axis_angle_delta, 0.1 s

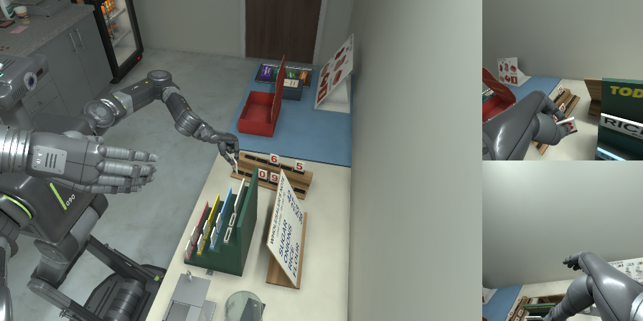R 408 -153 730, 20 78 -60, 97 -23 3, 96, tips 15 -12 123, 21 106 124, 4 106 125, -13 107 122, -28 104 102. L 440 345 245, 35 -21 -91, -70 -71 -10, 0, tips 15 -38 124, 16 -53 126, 7 -45 65, -10 -41 57, -22 -41 52. Base. Camera 710 -496 1106, -20 69 -70, 96 27 -1

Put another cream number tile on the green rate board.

right position: 0.0 0.0 0.0
left position: 0.2 -4.3 1.2; rotation: -0.05 -0.02 -1.00 10.0; thumb: 0.1 -0.7 -0.2; index: 0.1 0.8 -0.3; middle: 0.0 0.0 0.0; ring: 0.0 0.0 0.0; little: 0.0 0.0 0.0
base: 0.0 0.0 0.0
